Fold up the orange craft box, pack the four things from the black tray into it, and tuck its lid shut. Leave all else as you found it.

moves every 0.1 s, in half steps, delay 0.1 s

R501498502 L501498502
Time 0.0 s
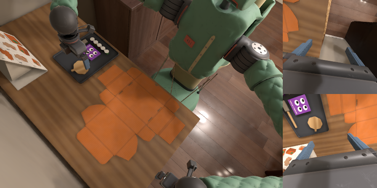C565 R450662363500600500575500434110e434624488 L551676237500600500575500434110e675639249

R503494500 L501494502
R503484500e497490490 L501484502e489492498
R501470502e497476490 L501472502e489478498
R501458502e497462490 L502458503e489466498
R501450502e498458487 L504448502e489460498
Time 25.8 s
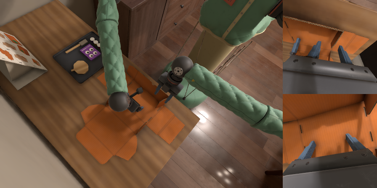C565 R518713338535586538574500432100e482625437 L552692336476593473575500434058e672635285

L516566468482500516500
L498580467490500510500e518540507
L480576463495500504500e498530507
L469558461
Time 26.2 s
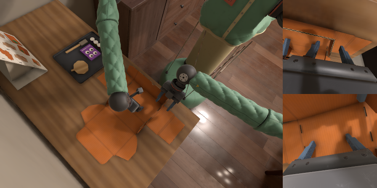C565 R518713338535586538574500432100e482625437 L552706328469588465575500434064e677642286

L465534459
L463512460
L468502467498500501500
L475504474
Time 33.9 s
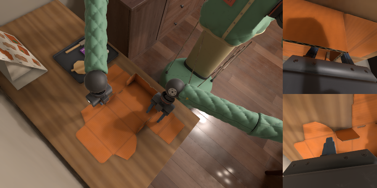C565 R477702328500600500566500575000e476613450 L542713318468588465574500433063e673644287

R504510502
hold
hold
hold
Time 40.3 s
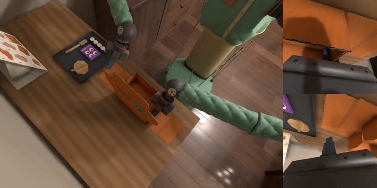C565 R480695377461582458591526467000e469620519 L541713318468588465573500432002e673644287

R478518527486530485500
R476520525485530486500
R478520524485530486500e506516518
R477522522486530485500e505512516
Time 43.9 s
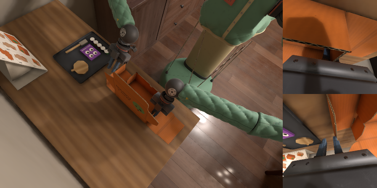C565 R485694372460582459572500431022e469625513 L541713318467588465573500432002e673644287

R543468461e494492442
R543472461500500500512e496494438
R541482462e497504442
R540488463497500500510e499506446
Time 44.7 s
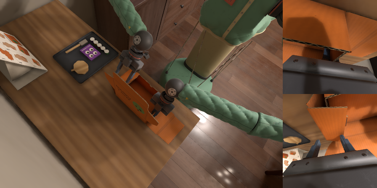C565 R500690358460582459572500431065e468626493 L541713318467588465573500431002e673644287

R521524482
R519526486500498500495
R514530489e503516478
R510530493500500500491e503514480
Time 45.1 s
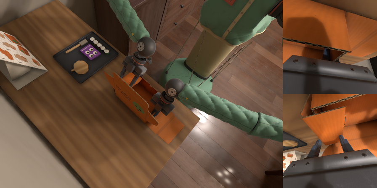C565 R504695355461582458573500431060e469629489 L541713318467588465573500431002e673644287

R505532496e504518485
R503534500500500500491e502518493
R500532503
R496538505502500499488
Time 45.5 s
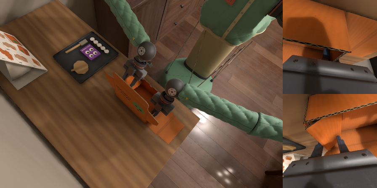C565 R504701355460582458573500431042e469631488 L541713318467588465573500431002e673644287

R494536505
R496530505500500500490
R495524506500500500488
R495522506500500500490
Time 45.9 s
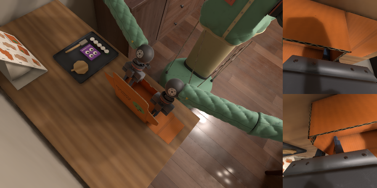C565 R503706356460582458572500431022e470634489 L541713318467588465573500431002e673644287

R496518505500500500490
R498514504502500499491
R500508503
hold
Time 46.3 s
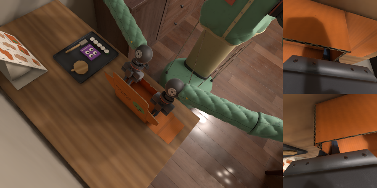C565 R502708357460582458572500431011e470635490 L541713318467588465573500431002e673644287

R503506500500500500500
hold
hold
hold
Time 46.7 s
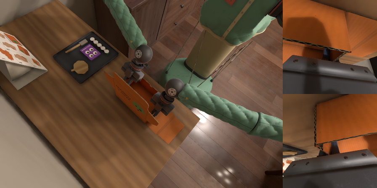C565 R502708357460582458572500431011e470635490 L541713318467588465573500431002e673644287

hold
hold
hold
hold
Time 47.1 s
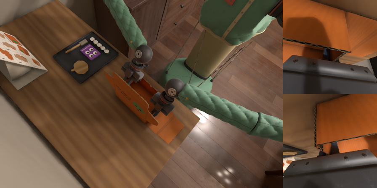C565 R502708357460582458572500431010e470635490 L541713318467588465573500431002e673644287

hold
R502512499
R502522499 L504520502500500500511
R502526499 L504508502
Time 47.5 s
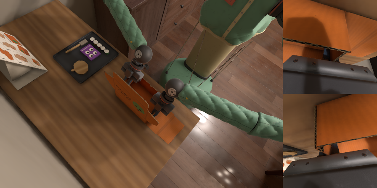C565 R502709357460582458572500431010e470636490 L541712318467588465573500431004e673644287

R502532499 L505490504500502500520
R502534499e503514490 L505458504497502502500e501480494
R502536499 L507424502496500505500e506464491
L518404494495500506500e519456488
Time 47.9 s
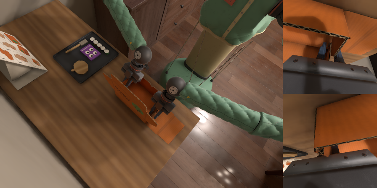C565 R502711357462584460572500431010e470635490 L542705318466587464572500431024e674640286

L531410485495500506491e536460488
R499532496 L551444457494500505500e563472488
R499532496494500505503 L571480432495500504486e593486491
L583506421495500504500e606496496
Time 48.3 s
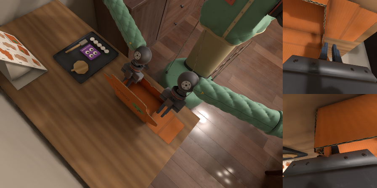C565 R502711358463584461572500431010e470635489 L552693311463584461572500431007e688633284

L583512421496500505492e607494500
R496530495492500509500 L580528423496500505500
L571540427
L555544447498500501500
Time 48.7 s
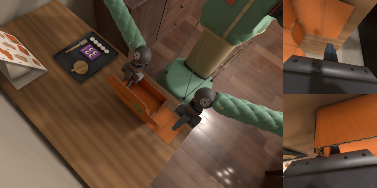C565 R502711357464585461573499431013e470635490 L568698295460582459572501431000e709633284

L539538461
L520522483
L505506494
L498498501e489496498
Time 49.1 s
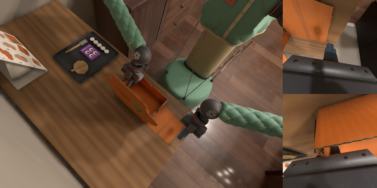C565 R502711357464585461573499432013e470635490 L573704289460582459572500431000e716635285

hold
hold
hold
hold
hold
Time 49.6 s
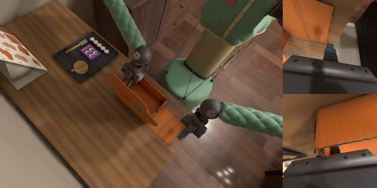C565 R502711357464585461573499432013e470635490 L573704289460582459572500431000e715634285

hold
hold
L500498503
hold
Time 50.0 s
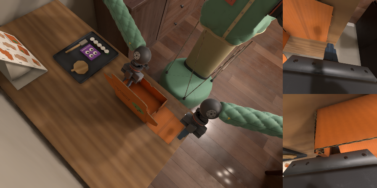C565 R502711357464585461573499432013e470635490 L573704289460582459572500431000e715634285

hold
hold
hold
hold
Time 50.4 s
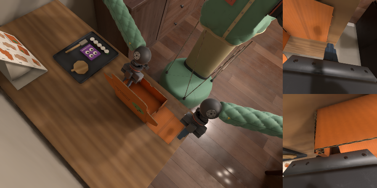C565 R502711357464585461573499432013e470635490 L573704290460582459572500431000e715634285

hold
hold
hold
R496522495493502510487 L500514500
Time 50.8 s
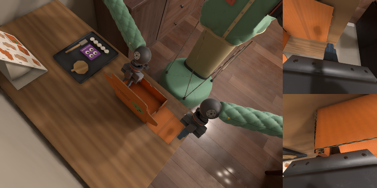C565 R502711357464585461573499432013e470635490 L573704290460582459572500431000e715634285

R496514495 L499528498
L500538500
R496514495 L498534501
L500528503
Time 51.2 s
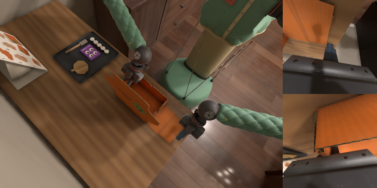C565 R502711357463584461573500432009e470635489 L573710289460582459572500431000e715638286

L496516505
L494508509
L491500512
L491494512e480498497
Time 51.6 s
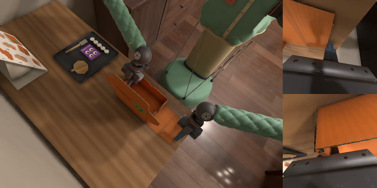C565 R502711357464584461573500432009e470635489 L572713290461582458573500431000e713639286

L491484512500500500500
L491472512
L490466513
L485462516
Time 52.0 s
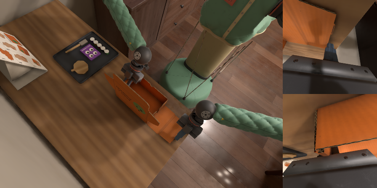C565 R502711357463584461573500432009e470635490 L572710290462582457573498432000e712637285

L481460522
L478462527
L473468530e468490494
L466476535
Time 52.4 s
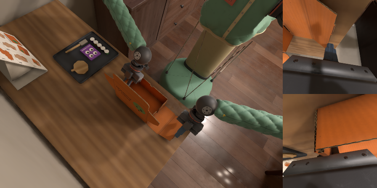C565 R502711357463584461573500432009e470635490 L569702293462582457573498432000e709635284

L461480541504502502510
L458480544
L457474547503502500522
L456474545e440496497
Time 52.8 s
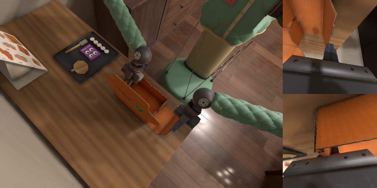C565 R502711357463584461573500432009e470635489 L561695299460581457573500432019e700634284

L458468544502502499512e440490497
L460468540e442492499
L463474540502500499511e443496500
L463482537
